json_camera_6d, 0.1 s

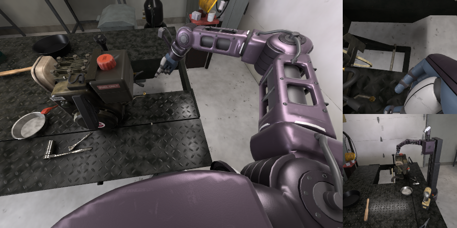R -63 -176 548, -62 72 31, 0 -39 92, 12, tips 13 22 105, 13 56 105, 5 37 63, -8 34 56, -18 33 50. Base. Head -12 60. Camera 596, 0 -50 -87
{"arm": {"position": [-0.063, -0.176, 0.548], "rotation": [-0.787, -0.568, -0.239, 0.005, -0.394, 0.919], "gripper": 0.012, "thumb": [0.013, 0.022, 0.105], "index": [0.013, 0.056, 0.105], "middle": [0.005, 0.037, 0.063], "ring": [-0.008, 0.034, 0.056], "little": [-0.018, 0.033, 0.050]}, "base": [0.000, 0.000, 0.000], "head": [-0.211, 1.052]}

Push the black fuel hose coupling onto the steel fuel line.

{"arm": {"position": [-0.066, -0.174, 0.549], "rotation": [-0.788, -0.568, -0.239, 0.005, -0.394, 0.919], "gripper": 0.012, "thumb": [0.013, 0.022, 0.104], "index": [0.013, 0.057, 0.105], "middle": [0.005, 0.037, 0.063], "ring": [-0.008, 0.034, 0.056], "little": [-0.018, 0.033, 0.051]}, "base": [0.000, 0.000, 0.000], "head": [-0.211, 1.051]}
